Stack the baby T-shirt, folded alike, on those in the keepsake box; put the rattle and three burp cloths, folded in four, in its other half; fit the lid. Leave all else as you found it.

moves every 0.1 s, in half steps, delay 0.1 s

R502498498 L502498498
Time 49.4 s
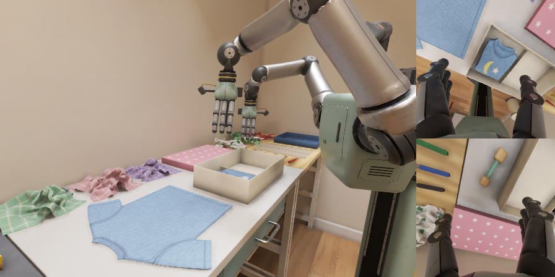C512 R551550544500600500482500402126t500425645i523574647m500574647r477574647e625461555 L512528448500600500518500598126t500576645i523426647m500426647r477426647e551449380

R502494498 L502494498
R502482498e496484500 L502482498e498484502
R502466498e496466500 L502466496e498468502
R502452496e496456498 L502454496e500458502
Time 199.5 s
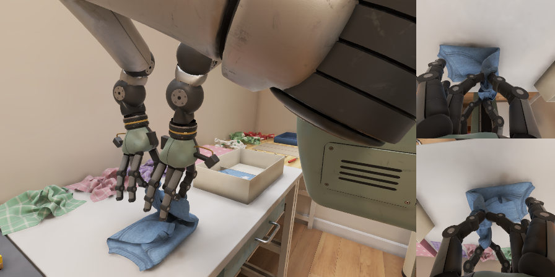C512 R482560376496599513444509418000t500490643i523578645m500507643r477577645e518460425 L462561391523597496555491583001t500512645i523422645m500493646r477423645e450460324

R485514470504500498500 L485514472
R485516472 L486516475502500498500
R486520477502500498500 L488518477504500496500
R486522477504500498500 L488522479
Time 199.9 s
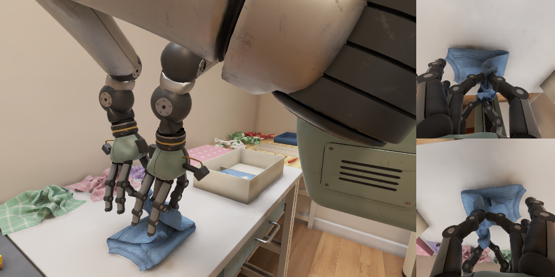C512 R478564369498599516444512418000t500490643i523578645m500507643r477577645e513463415 L458564385524597498555488583001t500512645i523422645m500493646r477423645e448462317

R486526477 L488524479502498498500
R488528479502500500500e488516461 L488526479504498498500
R492526483502500500500 L492526483
R493522485502500500500 L493524485502500498500
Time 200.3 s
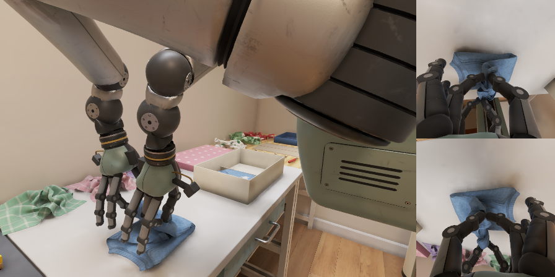C512 R475570364500598519444515418000t500490643i523578645m500507643r477577645e510467406 L455570380526596501554484583001t500512645i523422645m500493646r477423645e445466311

R495516489502500500500 L497518490
R499512494e493522489 L499510494502500500500
R500504498500500500500e494520497 L500504498
R502500500
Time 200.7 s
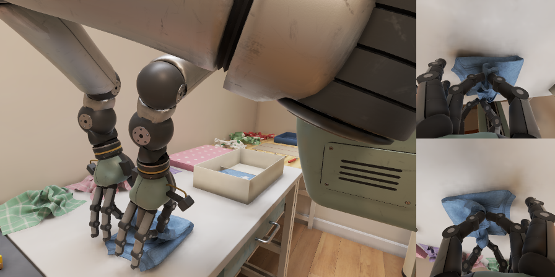C512 R473574362500598520444517419000t500490643i523578645m500507643r477577645e508471402 L453574377527596503554483583001t500512645i523422645m500493646r477423645e444469309

R504498502500500500500
hold
R502498500
hold
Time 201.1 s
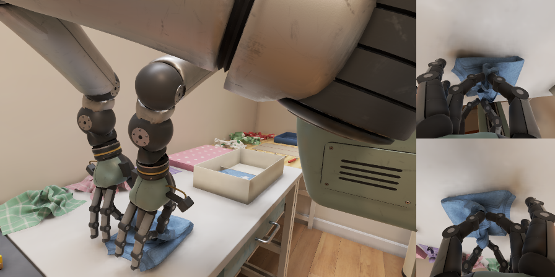C512 R473574362501598520444517419000t500490643i523578645m500507643r477577645e508471402 L453575377527596503554483583001t500512645i523422645m500493646r477423645e444469309

L504498500
L506498503
hold
hold
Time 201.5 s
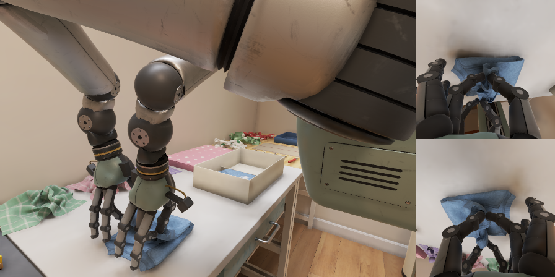C512 R473574362501598520444517419000t500490643i523578645m500507643r477577645e508472402 L454575377527596503554482583001t500512645i523422645m500493646r477423645e444469309

L502498500
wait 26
R502500498 L502500500
R502502496498500502500e502492498 L502502500498500502500
R501504494494500503500 L502504498
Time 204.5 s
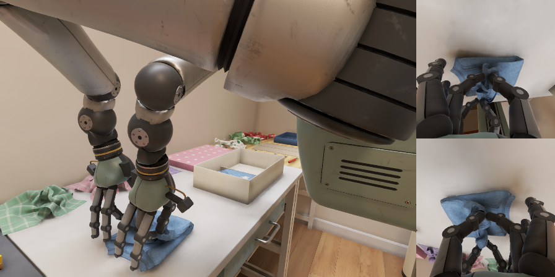C512 R473574361501598520444517419000t500490643i523578645m500507643r477577645e508472402 L453575378527596503554483583001t500512645i523422645m500493646r477423645e444469309

R501504492491500505500 L502504498496500502500
R499506490491500505500 L500506498496500504500
R499508490491500505500 L500506500496500504500
R499508488491498505500 L502506498496500504500
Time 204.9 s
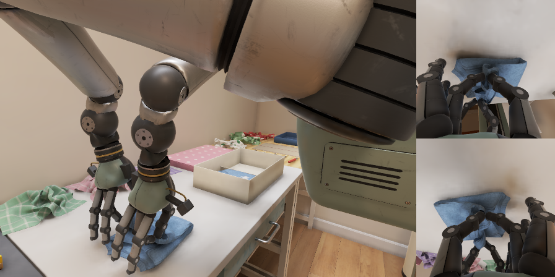C512 R472576360497599515444510418000t500490643i523578645m500507643r477577645e509471404 L453576377525597500554486583001t500512645i523422645m500493646r477423645e444469311

R499506490491498505500 L502506498496500504500
R501504494494500503500 L500504498
R502502496496500504500 L500502500498500502500
R502500498 L502500500
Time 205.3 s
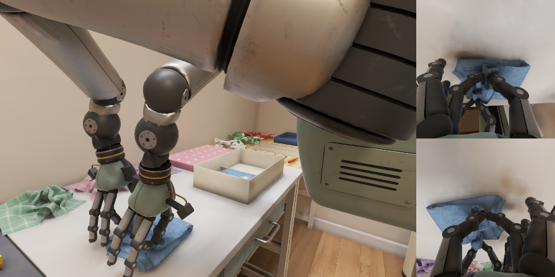C512 R471577357494599509444504417000t500490643i523578645m500507643r477577645e509473407 L453578377524597497554489583001t500512645i523422645m500493646r477423645e444469313

hold
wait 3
R504500502
hold
R504498502
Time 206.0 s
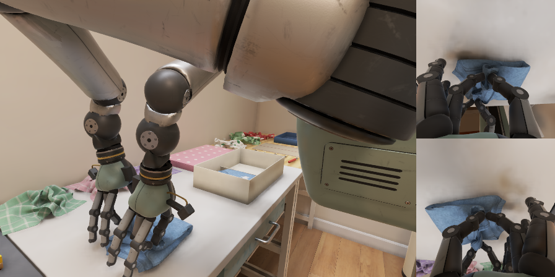C512 R471578357493599509444504417000t500490643i523578645m500507643r477577645e509473408 L453578377523597497554490583001t500512645i523422645m500493646r477423645e444469314

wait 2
Rr500501500 Lr500499500
Rt500506497i500506497m500491496r500507497 Lt500490495i500494497m500515492r500493497
R500498498t500497500i500517491m500502501r500514492 L502498498t500498499i500486492m500502498r500486492
R500498498498500502500t500491502i500518489m500510503r500514492 Lt500504500i500477485m500493500r500486492
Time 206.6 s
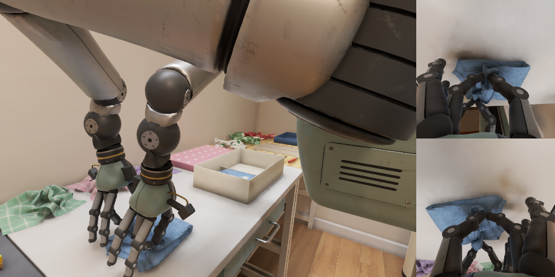C512 R471578358493599509444504417000t500490643i523579644m500507644r477580644e509473408 L453578377523597497554490583001t500512645i523421645m500493646r477420644e444469314

R500498496t500490502i500515490m500512503r500513491 L500498498t500505500m500492500r500487491
R500498498498500502500t500492501i500506495m500509502r500512491 Lt500505501i500489491m500492501r500488491
R500498496498500502500t500496501i500505496r500510492 L500498498m500496501r500490492
R500498498498500502500t500499500i500505496r500506495 Lt500501500i500498498m500499500r500494495
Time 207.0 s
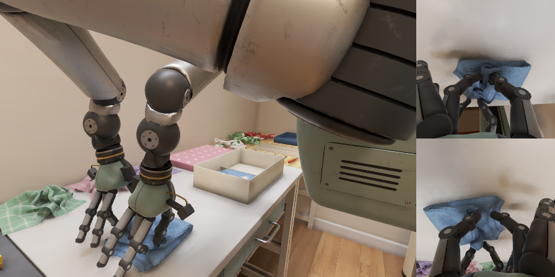C512 R471577357492599508444502417018t500481645i523597634m500517646r477596634e509473409 L453578376523597497554490583013t500516645i523399631m500485646r477404634e444469314

Ri500504496r500503498 Lm500501500r500497498
R502500498
Ri500503497
R502498500
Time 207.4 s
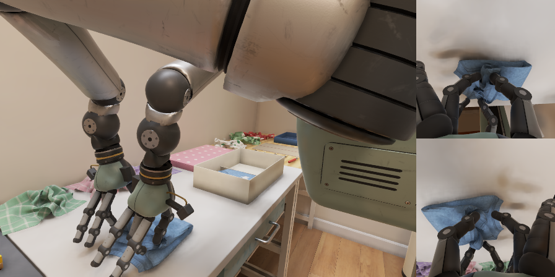C512 R471578356492599507444501417020t500480645i523599632m500518646r477603629e509473409 L452578376523597497554490583014t500517645i523397629m500485647r477397629e444469313

Ri500504496
Ri500504496
R502498500498500500500 L502500498
R502498498498500502500 L500500496
R500498498 L501498494
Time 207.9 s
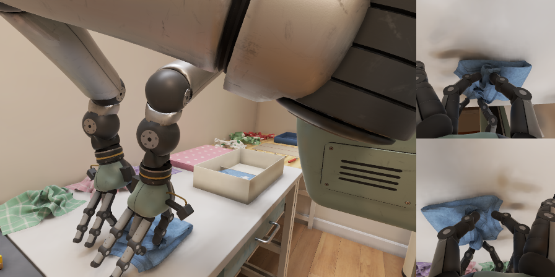C512 R470578356492599506444501417020t500480645i523600632m500518646r477603629e509473409 L452578376523597497554490583014t500517645i523397629m500485647r477397629e444469313

R496498496498500502500 L499496492498500502500
R495498493496500502500 L495498487
R493498491494498503500 L493498485498502504500
R491498491494498503500 L494498481496502504500
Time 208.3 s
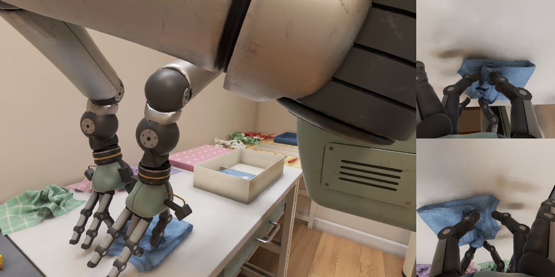C512 R469577355490599504444498417020t500480645i523600632m500518646r477603629e509474410 L451578374523597496555491583014t500517645i523397629m500485647r477397629e444469312

R493498491496500504500 L494498483e496510496
R495498493496500504500 L495498485498500502500e495514493
R497500494 L497498490498500502500e498508500
R498500496498500502500 L499498494
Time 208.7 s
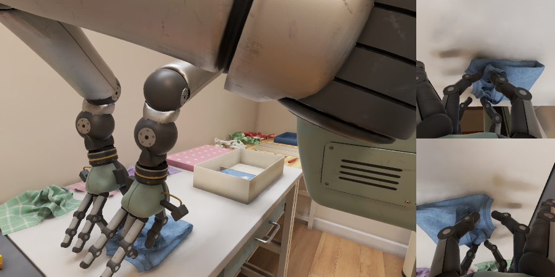C512 R467577353488599500445494417020t500480645i523600632m500518646r477603629e509474411 L449578370521598494555494583014t500517645i523397629m500485647r477397629e444470310

L500498496
L502498498
hold
hold
R502496500 L502496500
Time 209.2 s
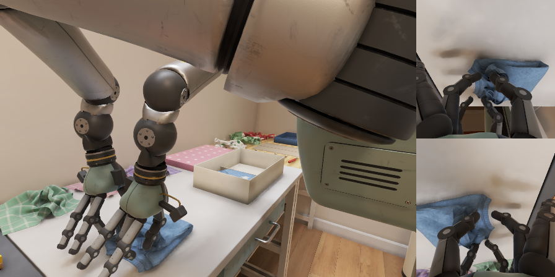C512 R466578353487599500445493417020t500480645i523600632m500518646r477603629e509475411 L449578369520598493555494583014t500517645i523397629m500485647r477397629e444470310

R502490500 L502490500498500502500
R502482500 L500480500496500504500
R506472503 L498470500496502504500
R506464503 L498462502496502504500
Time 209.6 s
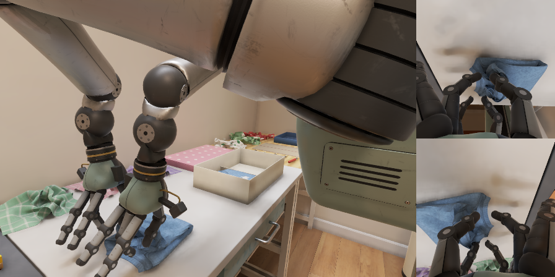C512 R466575353487599499445492417020t500480645i523600632m500518646r477603629e509474411 L448575369519598491556497583014t500517645i523397629m500485647r477397629e444468310

R508462505502500500500e508470501 L500460502496500504500
R511464507502500498500e508474503 L502462504496500504500
R515464511e509480513 L503462508
R520466520500500498500e512480523 L505464513500500502500
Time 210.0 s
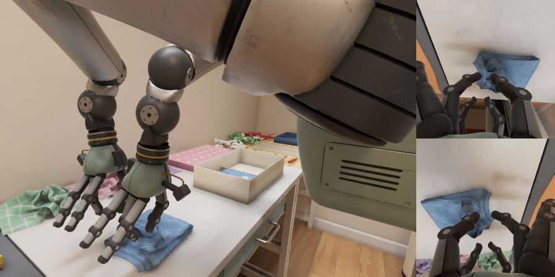C512 R468567354488599500445493417020t500480645i523600632m500518646r477603629e511468412 L448567370516598488556500583014t500517645i523397629m500485647r477397629e446463312

R527470531 L506468519
R531472535502500498500 L510472523500500502500
R536474542502500496500 L511474529502500502500
R540478546 L511478531
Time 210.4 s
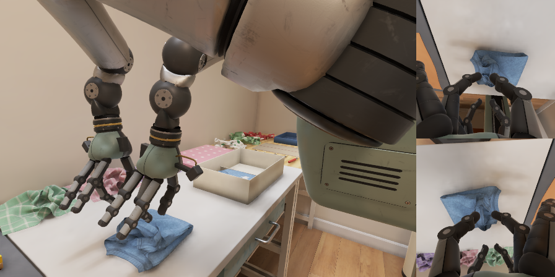C512 R475560362489599501445495417020t500480645i523600632m500518646r477603629e515463421 L449560375515598489556501583014t500517645i523397629m500485647r477397629e448459315

R540484546 L511484531
R536490542500502498500e525476535 L511490529500500502500
R529494533e522470520 L510494523
R520494522e517478514 L507496515
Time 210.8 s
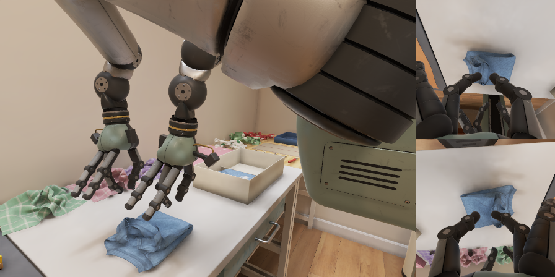C512 R482558371490600501444496417020t500480645i523600632m500518646r477603629e521458429 L451558381514598489556501583014t500517645i523397629m500485647r477397629e450458320

R511498511
hold
hold
R502498500
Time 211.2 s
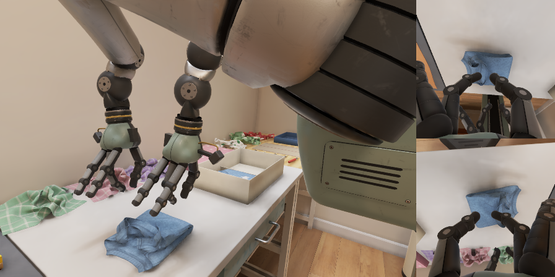C512 R483558372490600502444496417020t500480645i523600632m500518646r477603629e522456430 L451558382514598489556501583014t500517645i523397629m500485647r477397629e450458321

Rt500498500m500502500 L504500498t500502500m500498500
R508498505t500496500m500504500 L510504497t500505500m500495500
R511498509 L517508492502500500500
R517500516502500500500 L523514486
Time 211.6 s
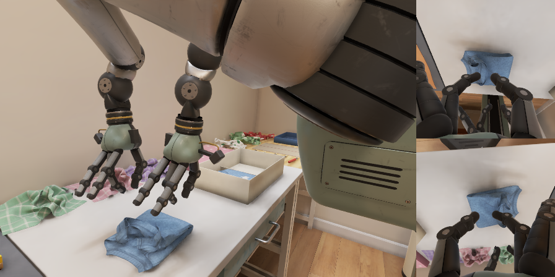C512 R484557373490600502444496417025t500478645i523600632m500521646r477603629e522456431 L452558382514598490556501583019t500519645i523397629m500482647r477397629e450458320

R520502520 L528520483
R526506527 L532524479
R529508531 L534526479
R533510535502498500500 L532528483
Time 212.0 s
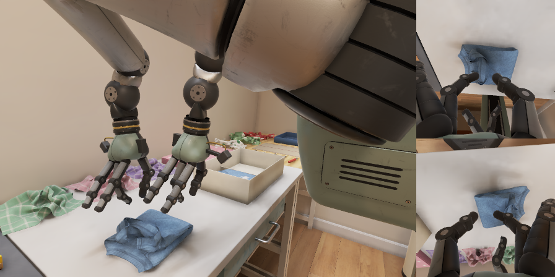C512 R488559378490600502444497417028t500477645i523600632m500522646r477603629e524456435 L458563377514599490556500583024t500521645i523397629m500480647r477397629e448461317

R531512535 L525524486
R529514531e517504528 L521520490
R524514526e516504524 L515516493
R516512520 L511512495
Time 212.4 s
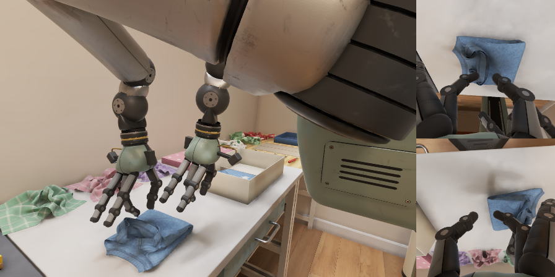C512 R494562385490599503445497417028t500477645i523600632m500522646r477603629e528457442 L463569375514599490556500583024t500521645i523397629m500480647r477397629e446464315

R511508511 L506506497
R508504505
L502500498
hold
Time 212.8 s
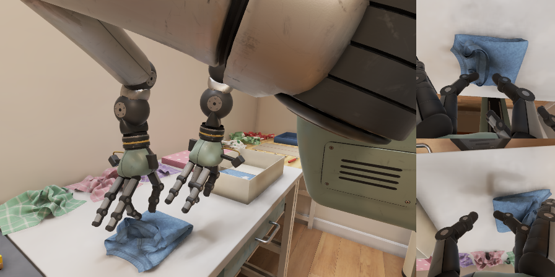C512 R496564388490599503445497417028t500477645i523600632m500522646r477603629e530458444 L464570374514598490556500583024t500521645i523397629m500480647r477397629e446465315

hold
L504502500
L504508502
L506514503
L506518503
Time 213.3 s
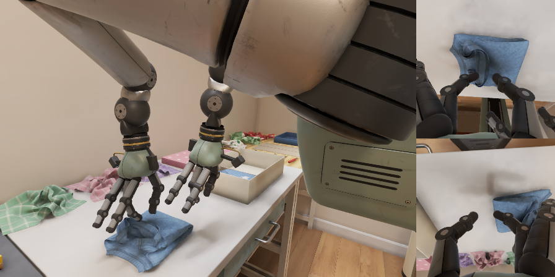C512 R496563388490599503445497417028t500477645i523600632m500522646r477603629e530458444 L464571374514598490556500583024t500521645i523397629m500480647r477397629e446466316

L504520502
L502520500
L502514500
L502510500
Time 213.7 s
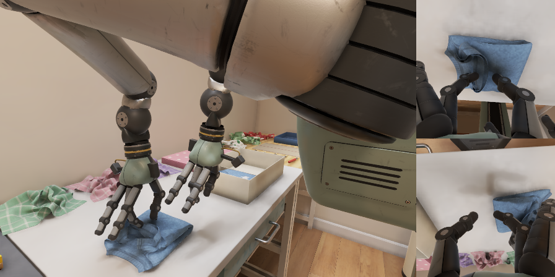C512 R496563388490599503445497417028t500477645i523600632m500522646r477603629e530458444 L464576375514598490556500583024t500521645i523397629m500480647r477397629e445469317

hold
L502500498
hold
hold
Lt500498500m500502500
